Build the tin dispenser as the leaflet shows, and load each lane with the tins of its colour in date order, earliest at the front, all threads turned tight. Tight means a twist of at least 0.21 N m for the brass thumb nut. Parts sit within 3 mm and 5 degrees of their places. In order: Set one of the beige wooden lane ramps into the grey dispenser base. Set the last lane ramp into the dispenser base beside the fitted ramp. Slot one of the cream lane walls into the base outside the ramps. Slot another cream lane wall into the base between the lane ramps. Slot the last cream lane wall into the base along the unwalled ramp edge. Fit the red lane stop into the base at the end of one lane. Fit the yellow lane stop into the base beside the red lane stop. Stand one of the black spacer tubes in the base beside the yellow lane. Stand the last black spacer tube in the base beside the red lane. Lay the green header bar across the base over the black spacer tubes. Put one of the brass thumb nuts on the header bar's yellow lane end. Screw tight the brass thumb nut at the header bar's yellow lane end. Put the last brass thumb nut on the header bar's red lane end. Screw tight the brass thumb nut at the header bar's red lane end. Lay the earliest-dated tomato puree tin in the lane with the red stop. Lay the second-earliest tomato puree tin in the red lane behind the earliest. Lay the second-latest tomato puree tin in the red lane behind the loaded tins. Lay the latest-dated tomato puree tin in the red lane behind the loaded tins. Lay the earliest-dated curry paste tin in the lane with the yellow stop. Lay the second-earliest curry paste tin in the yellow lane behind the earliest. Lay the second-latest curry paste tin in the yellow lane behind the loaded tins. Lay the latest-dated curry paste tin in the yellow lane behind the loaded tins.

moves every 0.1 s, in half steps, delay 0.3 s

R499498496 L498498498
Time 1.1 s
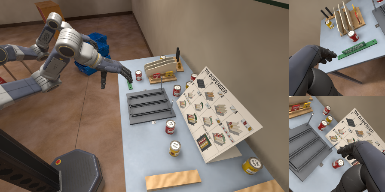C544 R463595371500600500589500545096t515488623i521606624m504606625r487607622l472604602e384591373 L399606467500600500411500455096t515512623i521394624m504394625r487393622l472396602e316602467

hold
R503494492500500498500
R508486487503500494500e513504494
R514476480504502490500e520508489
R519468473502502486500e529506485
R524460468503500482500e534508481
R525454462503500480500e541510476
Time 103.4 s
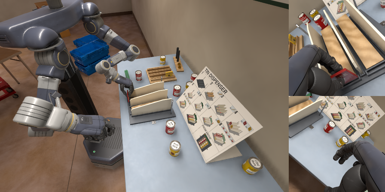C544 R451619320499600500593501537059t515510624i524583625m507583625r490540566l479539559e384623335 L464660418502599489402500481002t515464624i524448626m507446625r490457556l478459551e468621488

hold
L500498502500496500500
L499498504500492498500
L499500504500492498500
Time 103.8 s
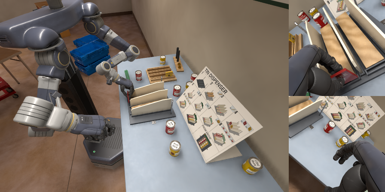C544 R451619320499600500593501537059t515510624i524583625m507583625r490540566l479539559e384623335 L464660418502599489402500481002t515464624i524448626m507446625r490457556l478459551e468621488

L500500502500494498500
L500502502
L499506504
L497510504
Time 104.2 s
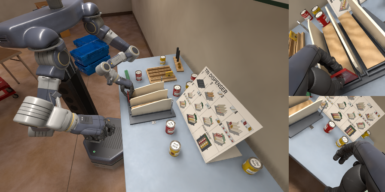C544 R451619320499600500593501537059t515510624i524583625m507583625r490540566l479539559e384623335 L464660418504599490403501476002t515464624i524448626m507446625r490457556l478459551e467622487

L496508501
L496504501
hold
L501500504
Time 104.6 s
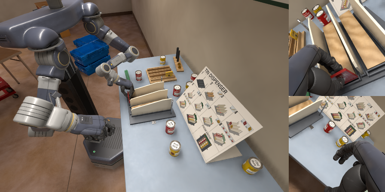C544 R451619320499600500593501537059t515510624i524583625m507583625r490540566l479539559e384623335 L464662418504599490403502476002t515464624i524448626m507446625r490457556l478459551e467623487

L505500507
L501502506
L495504505
L495506503504500501500
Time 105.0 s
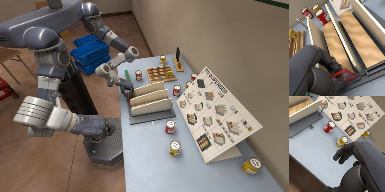C544 R451619320499600500593501537059t515510624i524583625m507583625r490540566l479539559e384623335 L464662419504599490403502476002t515464624i524448626m507446625r490457556l478459551e467623488

L498506500506500501500
L498508498508500501500
L501510496508500501500
L501510496508500501500
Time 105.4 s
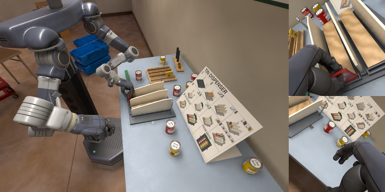C544 R451619320499600500593501537059t515510624i524583625m507583625r490540566l479539559e384623335 L464664419504600492403502476002t515464624i524448626m507446625r490457556l478459551e466623487

L498508498508500501500
L498504500
L498500502502500500500
hold
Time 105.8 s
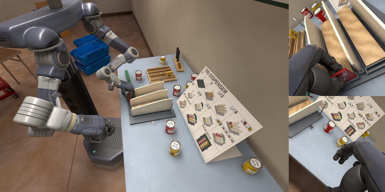C544 R451619320499600500593501537059t515510624i524583625m507583625r490540566l479539559e384623335 L464666418503600498403502476002t515464624i524448626m507446625r490457556l478459551e466623483

hold
hold
hold
Lt501494499i499504499m500502500
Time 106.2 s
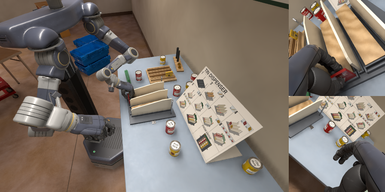C544 R451619320499600500593501537059t515510624i524583625m507583625r490540566l479539559e384623335 L464666418502600500403502476002t515464624i524448626m506446625r490457556l478459551e466623483

Lt499500500i500501500m500501500
Lt500502500i500499500m500499500
Lt500503499i500495500m500497499
Lt500503500m500495500
Lt500508500i500488500m500490500r500501502l500501501
Lt500513501i499486500m500485501r500502504l501502505
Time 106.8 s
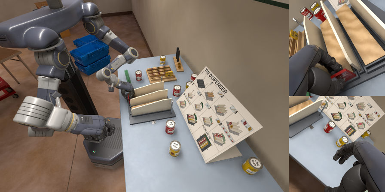C544 R451619320499600500593501537059t515510624i524583625m507583625r490540566l479539559e384623335 L464666418502600500403502476005t515466624i524446626m507445625r490457556l478459551e466623483

Lt500510500i499486499r500501503l500501504
Lr500501506l500501503
Lt500501500l500500502
Li500499500r500501505
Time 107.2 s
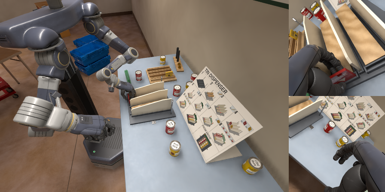C544 R451619320499600500593501537059t515510624i524583625m507583625r490540566l479539559e384623335 L464666418502600500403502476031t515477624i524432626m507431625r490459560l478460554e466623483

Lr500500502l501500502
Lr500500502
Ll501500502
L500486502e513484494
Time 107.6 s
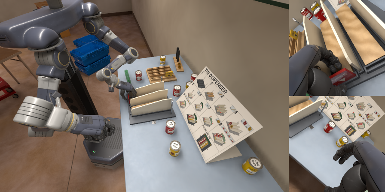C544 R451619320499600500593501537059t515510624i524583625m507583625r490540566l479539559e384623335 L464666418502600500403502476035t515478624i524428625m507429626r490460565l478461557e466623483

L498464500l500500502e544446477
L500444502500496500500e574394458
L505428509500486502500e575362452
L516432523500476502500e555378475
L533456544500468500500e535418510
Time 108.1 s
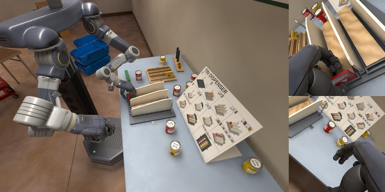C544 R451619320499600500593501537059t515510624i524583625m507583625r490540566l479539559e384623335 L464661418502600500403502475035t515478624i524428625m507429626r490459566l479461559e475611478

L544478560500464500500e528442539
L551490568500464502500e524438549
L555494568500464502500e521430552
L557496571500464500500e514426547
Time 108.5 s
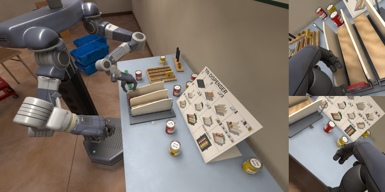C544 R451619320499600500593501537059t515510624i524583625m507583625r490540566l479539559e384623335 L470649424503600500410502457035t515478624i524428625m507429626r490459566l478461559e485590479

L555498570500464500500e509440554
L555498570500464502500e501470563
L557498571500464500500e497492566
L557500573500464500500e493496564
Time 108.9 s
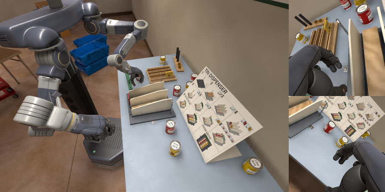C544 R451619320499600500593501537059t515510624i524583625m507583625r490540566l479539559e384623335 L482649440502600500426501433035t515478624i524428625m507429626r490459566l478461559e488575491

L557500571500464500500e492492559
L557498569500464500500
L558498567500464500500
L558500567500464500500
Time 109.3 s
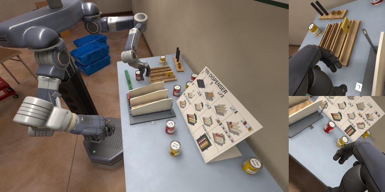C544 R451619320499600500593501537059t515510624i524583625m507583625r490540566l479539559e384623334 L495649455501600500447500415035t515478624i524428625m507429626r490459566l478461559e487573506

L562504563500464500500e491500527
L567506558500466500500e496500511
L571508549500466500500e500506498
L574510539500464500500e505514483
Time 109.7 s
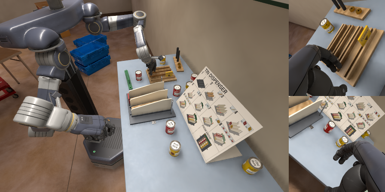C544 R451619320499600500593501537059t515510624i524583625m507583625r490540566l479539559e384623334 L508649470501600500473500404035t515478624i524428625m507429626r490459566l478461559e484574515

L578510528500464500500e510516463
L580512520500466500500e513518445
L566516515500472498500
L543520511500482498500
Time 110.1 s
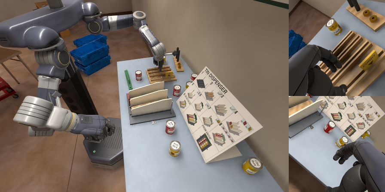C544 R451619320499600500593501537059t515510624i524583625m507583625r490540566l479539559e384623335 L525651480500600500501500400035t515478624i524428625m507429626r490459566l478461559e485576512

L519518507500492498500
hold
hold
hold
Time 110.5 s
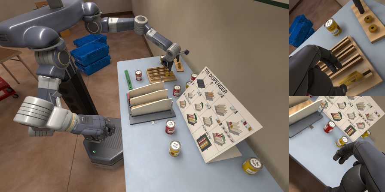C544 R451619320499600500593501537059t515510624i524583625m507583625r490540566l479539559e384623335 L538655483499600500519500402035t515478624i524428625m507429626r490459566l478461559e487580503

L500500502
hold
hold
L498512500t500495500i500505500m500506500
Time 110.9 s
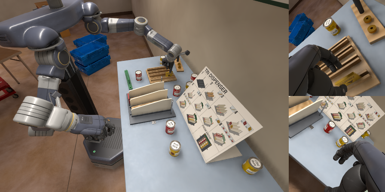C544 R451619320499600500593501537059t515510624i524583625m507583625r490540566l479539559e384623335 L538655483500600500519500402035t515478624i524428625m507429626r490459566l478461559e487580503

L500524498
L500530500500502500500t500495500m500506500
L500530502t500496500i500505500m500506500
L498528502t500496500m500506500
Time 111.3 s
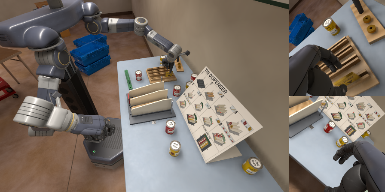C544 R451619320499600500593501537059t515510624i524583625m507583625r490540566l479539559e384623335 L538658483500600500519500402030t515476624i524430625m507431626r490459566l478461559e486582501

L498522502t500496500i500505500m500506500
L498512502t500496500i500505500m500506500
Lt500496500i500505500m500506500
Lt500496500i500505500m500506500
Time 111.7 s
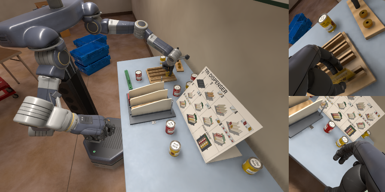C544 R451619320499600500593501537059t515510624i524583625m507583625r490540566l479539559e384623335 L539664482500600500518500402018t515471624i524436625m507439626r490459566l478461559e486586500

Lt500496500i500505500m500506499
Lt500495500i500505500m500501499
L498500502t500495500i500505500
Lt499500500i500505500
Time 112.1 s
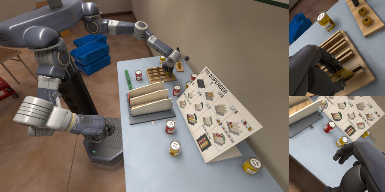C544 R451619320499600500593501537059t515510624i524583625m507583625r490540566l479539559e384623335 L539665482500600500518500402008t515466624i524442625m507445626r490459566l478461559e486586499

Lt500497499i499502499m499505499
Lt500492497i499503498m499507498r500500498l501500498
Lt501488496i498505497m499508497r500500497
Ll501500497
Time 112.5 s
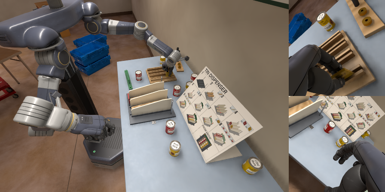C544 R451619320499600500593501537059t515510624i524583625m507583625r490540566l479539559e384623335 L539665483500600500518500402004t515464625i524446626m507445626r490459566l478461559e486586499

Lt501488496r500500497
L498496502r500500497l501500498
L498482502l500500498
L500466502r500500497l500500498
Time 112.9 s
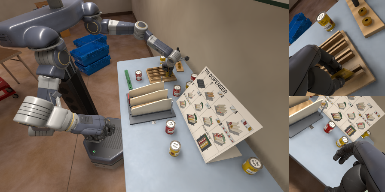C544 R451619320499600500593501537059t515510624i524583625m507583625r490540566l479539559e384623335 L539665483500600500518500402002t515463624i523446625m506446626r490460563l479461557e486586499

L500452502e505470509
L498448502r500499497l500499498
L498460502
L498476502
